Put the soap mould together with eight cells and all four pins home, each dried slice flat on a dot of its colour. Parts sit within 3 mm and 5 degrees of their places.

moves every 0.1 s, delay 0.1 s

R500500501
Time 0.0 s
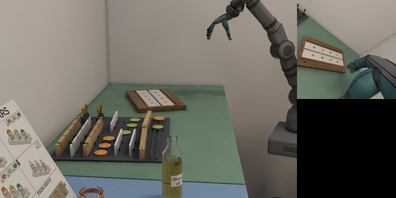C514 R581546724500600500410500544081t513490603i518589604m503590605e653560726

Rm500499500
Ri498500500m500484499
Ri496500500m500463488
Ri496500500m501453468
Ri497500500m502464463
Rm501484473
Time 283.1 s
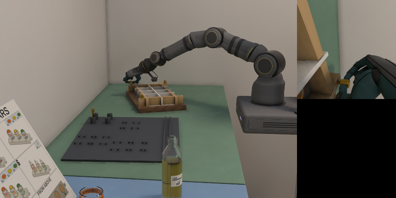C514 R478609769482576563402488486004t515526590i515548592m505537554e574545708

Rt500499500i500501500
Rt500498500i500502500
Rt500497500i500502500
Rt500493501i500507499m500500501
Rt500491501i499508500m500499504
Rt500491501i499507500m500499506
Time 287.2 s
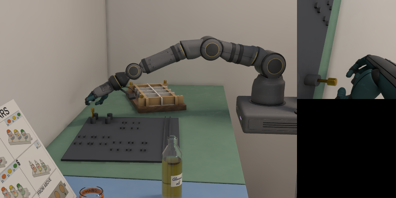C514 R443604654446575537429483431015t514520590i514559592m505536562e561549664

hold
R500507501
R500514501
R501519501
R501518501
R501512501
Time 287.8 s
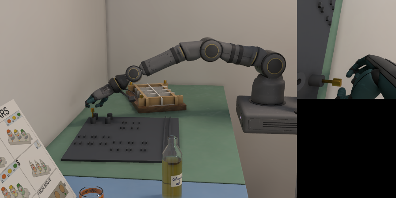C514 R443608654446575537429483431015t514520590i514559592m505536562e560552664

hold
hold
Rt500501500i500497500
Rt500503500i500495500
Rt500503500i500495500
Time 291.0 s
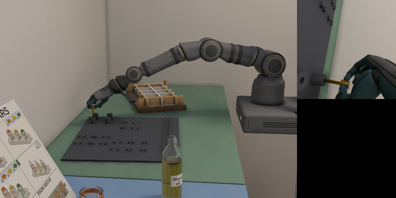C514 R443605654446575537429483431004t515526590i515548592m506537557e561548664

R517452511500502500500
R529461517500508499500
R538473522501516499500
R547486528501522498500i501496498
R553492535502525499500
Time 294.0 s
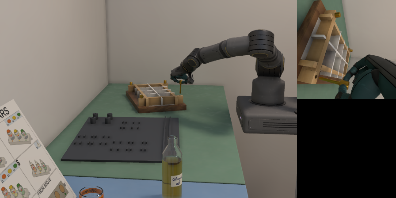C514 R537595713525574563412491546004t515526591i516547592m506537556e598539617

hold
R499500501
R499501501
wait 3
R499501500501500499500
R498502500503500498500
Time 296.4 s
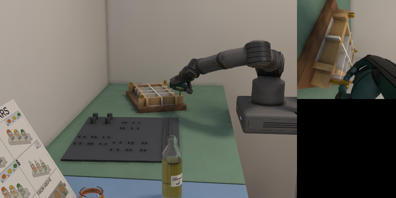C514 R536605713528569567411492546004t515526591i516547592m506537557e595549614

R500515501t500502499i500498499
R500510501t500501500i500499500
R500506500t500499500i500501500
Rt500498500i500501500
Rt500498500i500502500
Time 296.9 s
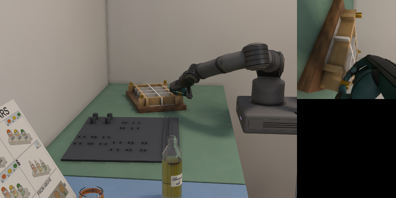C514 R536609713528569566411492546006t515525591i516548593m506537557e594551615

Rt500497500i500503500
Rt499495500i499507499m500500501
Rt499494500i499509499m500499503
Rt500497500m500499504
Rt500500499i499504500m500500504
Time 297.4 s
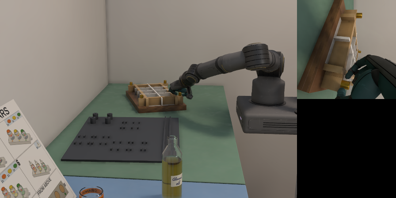C514 R536609713528570566411492546016t514518591i515557592m506536559e594551614

Rt500501500
Rt500501500m500500502
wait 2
R499488501
R499474501t500498500i500503500
R499455501t499492500i499508499e512485499
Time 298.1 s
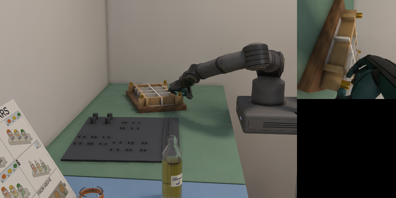C514 R536608713528570566411492546015t514520591i514559592m506536562e595549615

R500442501t499489503i499513503e515481500
R500434501t499486507i499513506
R500433501t499490506i499510506
R500443501
R500457502
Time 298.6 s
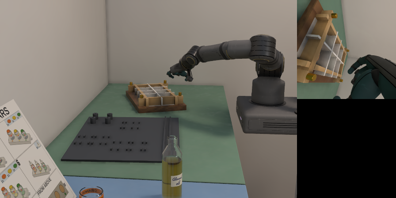C514 R536586713527570566411492545039t513504597i512575598m506536562e601541615

R500474502
hold
R500495501
hold
hold
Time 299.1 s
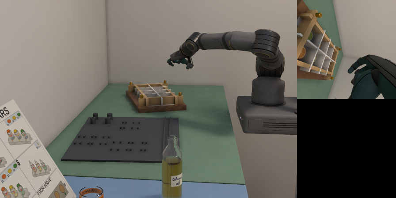C514 R536577713528570566411492546040t513503597i512576598m506536562e602539616

hold
hold
hold
hold
hold
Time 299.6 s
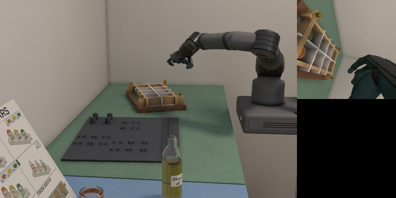C514 R536577713528570566411492546040t513503597i512576598m506536562e602539616

hold
hold
hold
hold
hold
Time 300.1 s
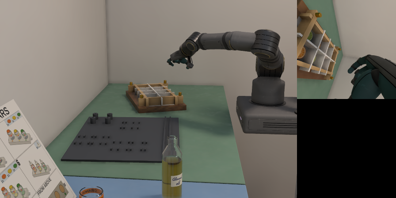C514 R536577713528570566411492546040t513503597i512576598m506536562e602539616

done
